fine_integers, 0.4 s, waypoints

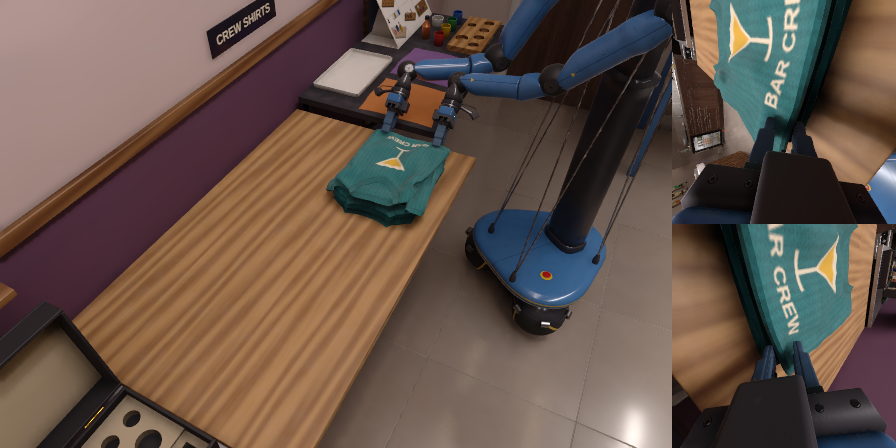R 643 -263 88, 56 48 -67, 50 44 74, 26. L 519 -119 86, 56 49 -67, -51 -44 -74, 26. Base. Camera 1332 1124 1144, -23 -67 -70, -93 36 -3
64329,-26346,8831,10729,23625,10465,2580,51876,-11937,8586,-21373,9753,-4273,2636,0,0,0

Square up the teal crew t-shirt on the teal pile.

62404,-28114,10360,11090,24331,9489,2580,50005,-13671,10167,-22152,10160,-3962,2636,-17,-10,1
